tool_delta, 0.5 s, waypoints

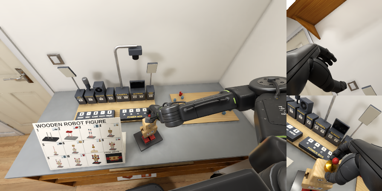R 35 513 307, -24 97 -3, -13 0 99, 28, tips 12 19 104, 20 60 105, 6 60 105, -8 34 56, -18 33 50. L -440 170 242, 2 59 80, 26 77 -58, 50, tips 13 -8 104, 17 -71 106, 3 -70 105, -11 -71 102, -23 -72 92. Base. Head -12 48. Camera 1599, 0 74 67, 100 0 0

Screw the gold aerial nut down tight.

R499500499521501419499t499500500m500500500r500500500l500500499 L501500500500500500500t500500500i500500500m500499500r500500500l500501500 B500500500
